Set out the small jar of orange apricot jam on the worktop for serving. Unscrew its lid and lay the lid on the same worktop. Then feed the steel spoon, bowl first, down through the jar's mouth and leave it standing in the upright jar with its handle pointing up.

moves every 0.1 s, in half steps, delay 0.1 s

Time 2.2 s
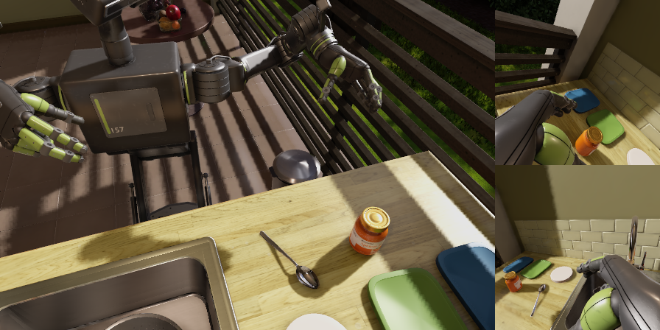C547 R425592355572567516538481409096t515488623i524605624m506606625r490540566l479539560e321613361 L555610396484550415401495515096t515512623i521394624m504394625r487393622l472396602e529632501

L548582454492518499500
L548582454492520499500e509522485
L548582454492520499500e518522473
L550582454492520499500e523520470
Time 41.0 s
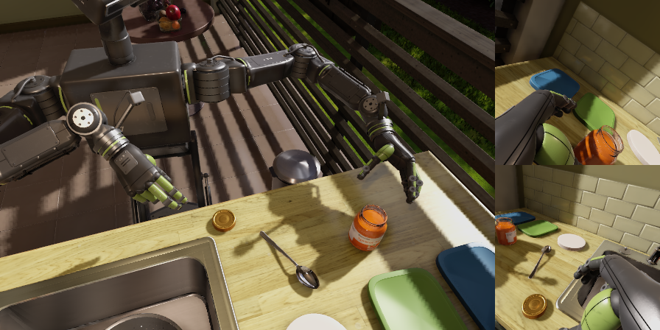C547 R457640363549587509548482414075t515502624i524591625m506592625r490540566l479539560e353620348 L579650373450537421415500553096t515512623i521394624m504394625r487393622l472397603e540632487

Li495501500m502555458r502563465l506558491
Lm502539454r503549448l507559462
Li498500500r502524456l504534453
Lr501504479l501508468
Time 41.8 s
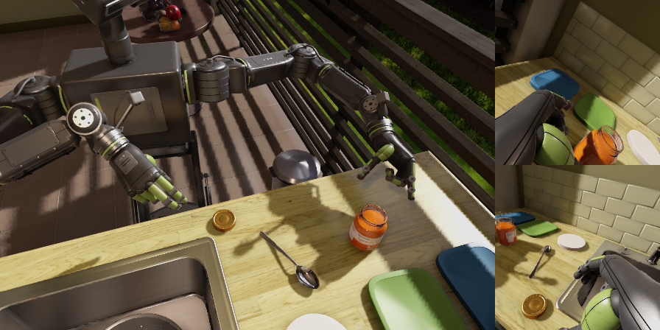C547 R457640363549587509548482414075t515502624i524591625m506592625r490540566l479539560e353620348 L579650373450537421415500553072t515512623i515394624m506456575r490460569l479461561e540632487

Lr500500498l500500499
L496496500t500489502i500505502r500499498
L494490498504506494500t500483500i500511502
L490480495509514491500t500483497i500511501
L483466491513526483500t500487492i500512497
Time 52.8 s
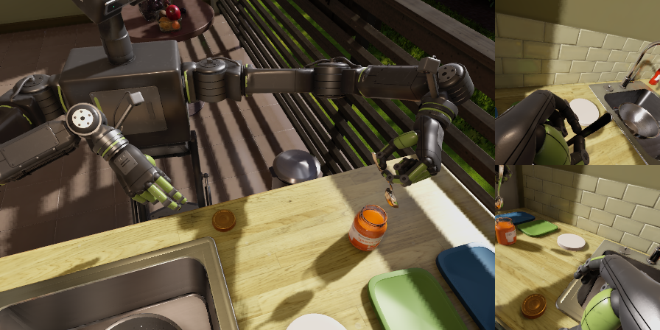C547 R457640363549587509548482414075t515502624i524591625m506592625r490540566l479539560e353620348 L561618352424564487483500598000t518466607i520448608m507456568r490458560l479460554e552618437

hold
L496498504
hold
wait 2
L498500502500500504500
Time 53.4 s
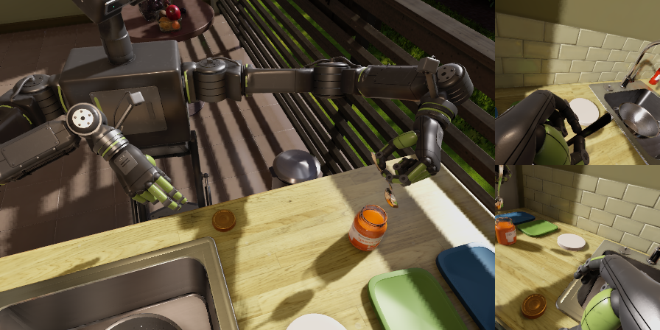C547 R457640363549587509548482414075t515502624i524591625m506592625r490540566l479539560e353620348 L560618352424564487483500598000t518466607i520448608m507456568r490458560l479460554e552618438

L498502500501500512500
L500506500502498520500
L502512498502498526500
L502518498502498524500
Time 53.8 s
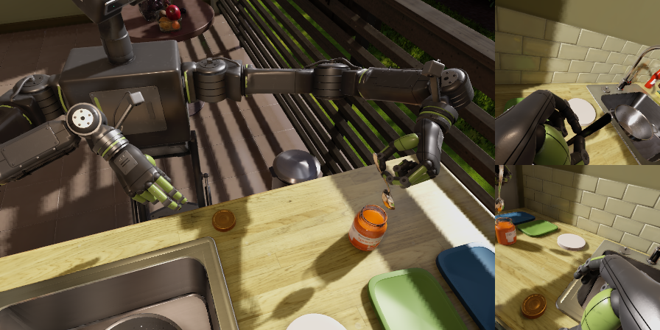C547 R457640363549587509548482414075t515502624i524591625m506592625r490540566l479539560e353620348 L560619352419557487482498598000t518466607i520448608m507456568r490458560l479460554e552619437

L498524500503498518500
L496530502501498510500
L498534502500500504500
L498536502
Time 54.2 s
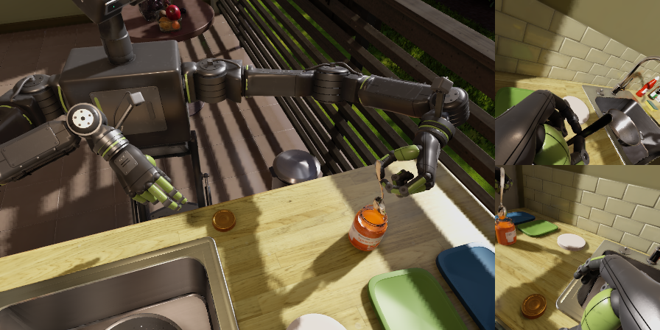C547 R457640363549587509548482414075t515502624i524591625m506592625r490540566l479539560e353620348 L561624351412545486481494598000t518466607i520448608m507456568r490458560l479460554e553622438

L498538502
L498540502
L500542502
L504544502
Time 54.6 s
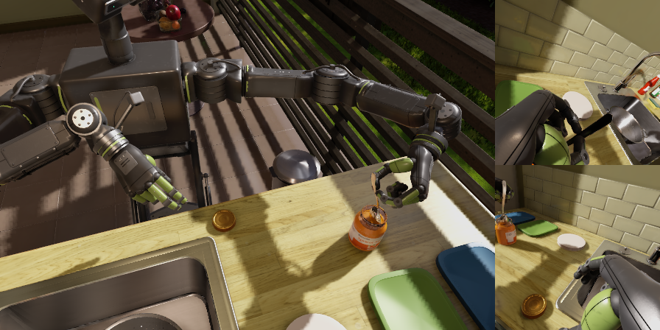C547 R457640363549587509548482414075t515502624i524591625m506592625r490540566l479539560e353620348 L561633351411545486482494598000t518466607i520448608m507456568r490458560l479460554e553624439

L506544502
L504536502
L502524502
L500516502
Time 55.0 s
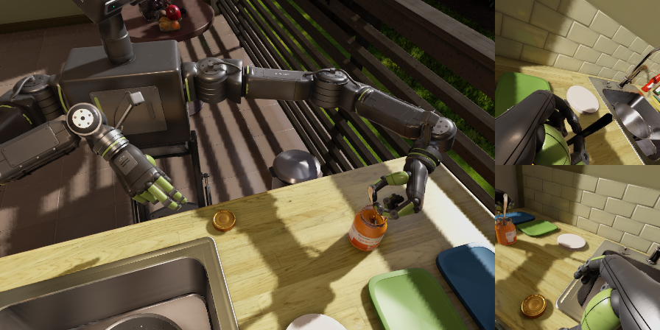C547 R457640363549587509548482414075t515502624i524591625m506592625r490540566l479539560e353620348 L562642351411545487482494598000t518466607i520448608m507456568r490458560l479460554e553626439

L500512502
hold
hold
hold
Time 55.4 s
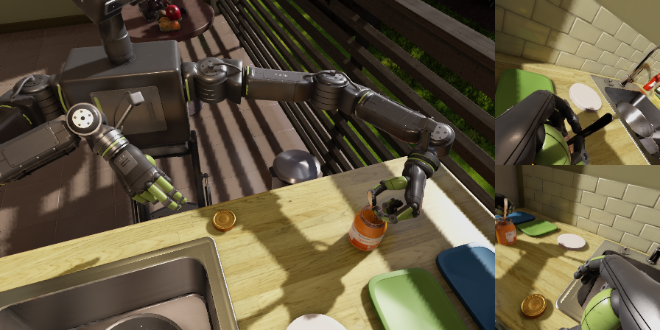C547 R457640363549587509548482414075t515502624i524591625m506592625r490540566l479539560e353620348 L563646351412545487482494598000t518466607i520448608m507456568r490458560l479460554e553627439

hold
hold
hold
hold
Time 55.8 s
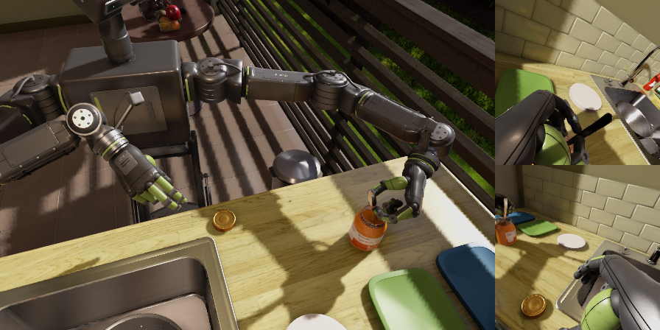C547 R457640363549587509548482414075t515502624i524591625m506592625r490540566l479539560e353620348 L563646351412545487482494598000t518466607i520448608m507456568r490458560l479460554e553627439

Li500502499
Lt500500499i500501500
Lt500502500i500499500
Lt500504500i500496500
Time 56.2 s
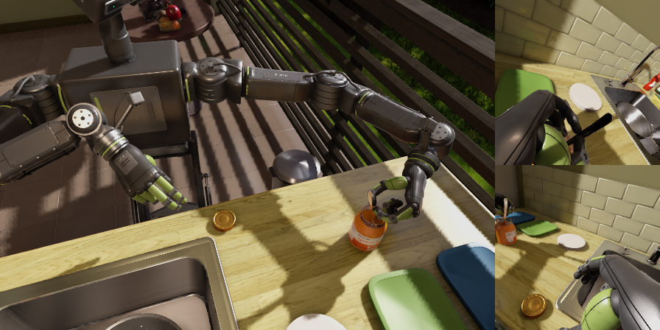C547 R457640363549587509548482414075t515502624i524591625m506592625r490540566l479539560e353620348 L563646351412545486482494598000t518466607i520448608m507456568r490458560l479460554e553627439

Lt500506500i499490500m500500501r500500501l500500501
Lt499509501i498487500m500500503r500501503l500500502
Lt500502500m500500505r500501504l500502503
Lt500499499r500502503
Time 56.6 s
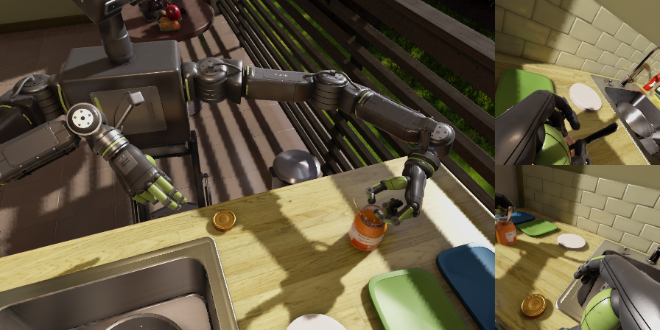C547 R457640363549587509548482414075t515502624i524591625m506592625r490540566l479539560e353620348 L563646351412545486482494598010t518473607i519439608m506456569r490459561l479460555e553627439

L500496502t500501499i499495500m500500503r500500502l500501502
L508492505r500500502
L518486505l501500501e497494482
L528482506l501500501e497488466
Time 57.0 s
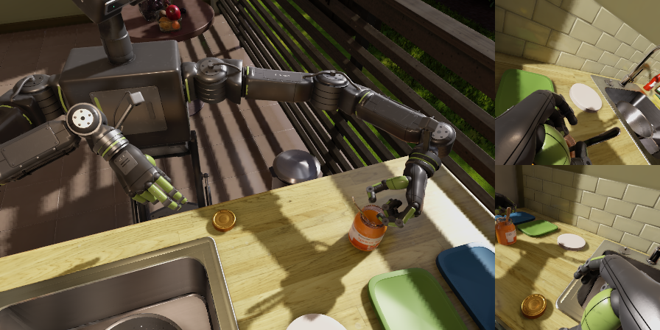C547 R457640363549587509548482414075t515502624i524591625m506592625r490540566l479539560e353620348 L564645352412545486482494598016t517475606i517432608m506456573r490460564l478461558e552627438

L535476509t499506500i499492499r500500501e492490451
L539474515t498510502i498490501l500499501
L537472519m500500501
L528474520
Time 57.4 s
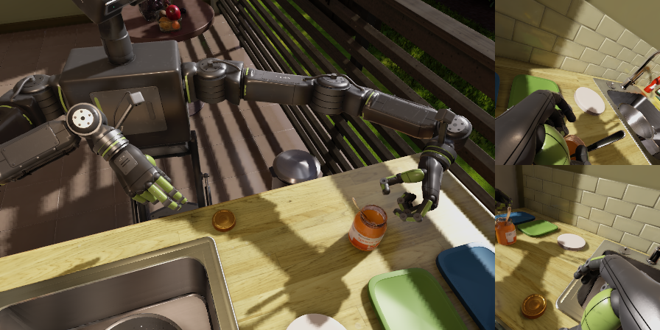C547 R457640363549587509548482414075t515502624i524591625m506592625r490540566l479539560e353620348 L572641353412545486482494598025t517481607i516425608m506456574r490460566l479461559e551624429

L509482513
hold
L494496505
hold
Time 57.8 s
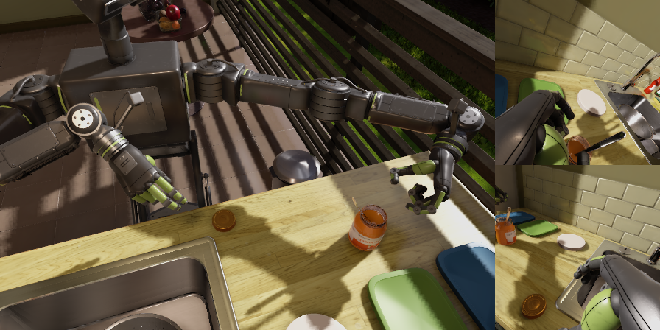C547 R457640363549587509548482414075t515502624i524591625m506592625r490540566l479539560e353620348 L576638355412545486482494598032t515486609i516421609m506456575r490460566l479461560e548620418

L496498504
hold
hold
hold
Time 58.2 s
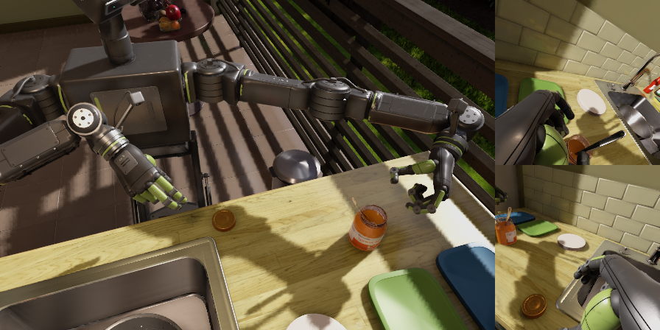C547 R457640363549587509548482414075t515502624i524591625m506592625r490540566l479539560e353620348 L576638356412545486482494598032t515486609i516421609m506456575r490460566l479461560e548620418

hold
L497496512500496500500
L494492526500494500500
L488488547500490500500
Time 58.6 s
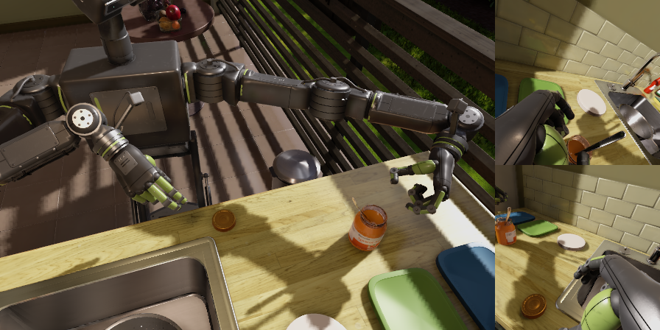C547 R457640363549587509548482414075t515502624i524591625m506592625r490540566l479539560e353620348 L576638356412545486481493598032t515486609i516421609m506456575r490460566l479461560e549621422

L485484557498484500500
L484482569498480500500
L481480581500478500500
L479480585500476500500
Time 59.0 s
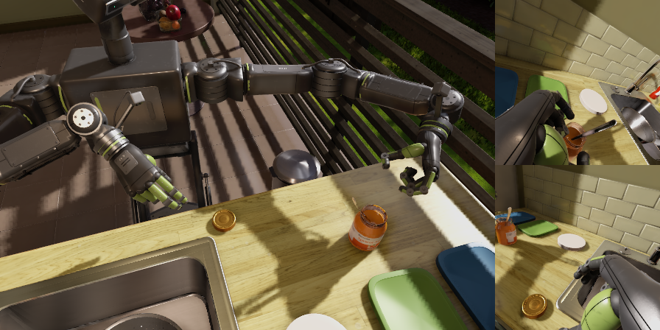C547 R457640363549587509548482414074t515502624i524591625m506592625r490540566l479539560e353620348 L574635367414545476471494595032t515486609i515421609m506456575r490460566l479461560e553623450

L481480581500478500500
L485484565500482500500e471494586
L488490543500488500500e482506551
L492494523500494500500
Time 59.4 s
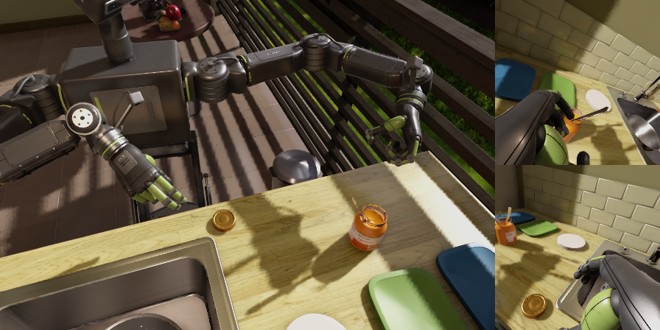C547 R457640363549587509548482414074t515502624i524591625m506592625r490540566l479539560e352620348 L571632383419545463456494589032t515486609i515421609m506456575r490460566l479461560e547618475

hold
hold
hold
hold
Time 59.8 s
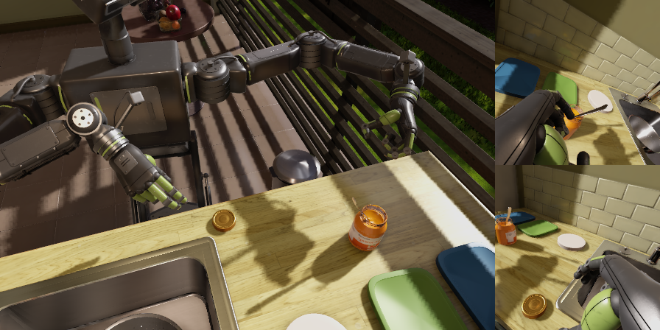C547 R457640363549587509548482414074t515502624i524591625m506592625r490540566l479539560e353620348 L571631386420545461453494588032t515486609i515421609m506456575r490460566l479461560e545619479

hold
hold
hold
hold
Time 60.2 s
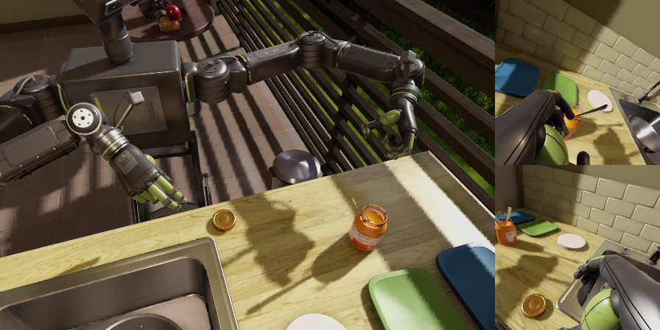C547 R457640363549587509548482414074t515502624i524591625m506592625r490540566l479539560e353620348 L571631386420545461453494588032t515486609i515421609m506456575r490460566l479461560e545619479

hold
hold
hold
hold
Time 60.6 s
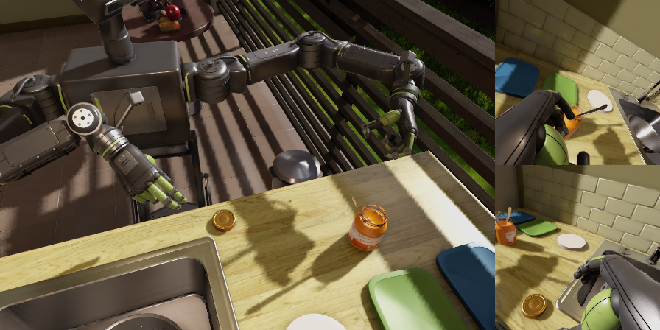C547 R457640363549587509548482414074t515502624i524591625m506592625r490540566l479539560e353620348 L571631386420545461453494588032t515486609i515421609m506456575r490460566l479461560e545619479

hold
hold
hold
hold
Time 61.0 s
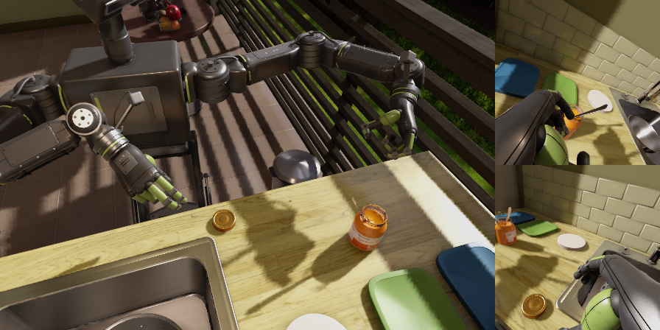C547 R457640363549587509548482414074t515502624i524591625m506592625r490540566l479539560e353620348 L571631386420545461453494588032t515486609i515421609m506456575r490460566l479461560e545619479

hold
hold
hold
hold
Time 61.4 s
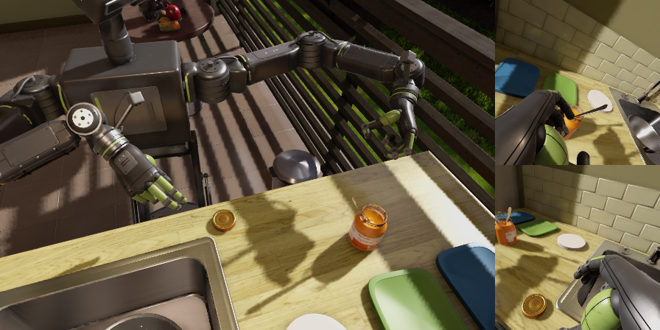C547 R457640363549587509548482414074t515502624i524591625m506592625r490540566l479539560e353620348 L571631386420545461453494588032t515486609i515421609m506456575r490460566l479461560e545619479

done
